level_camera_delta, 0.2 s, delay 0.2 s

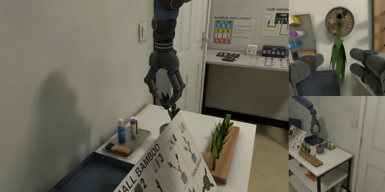R 67 345 823, 2 99 11, 82 4 -58, 47, tips 0 -35 176, 15 32 178, -15 36 178. Base. Camera 613, 0 39 92, 100 1 0

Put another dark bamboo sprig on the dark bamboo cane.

R500491499500500500499t500499500i500501500m500498500 B500500500
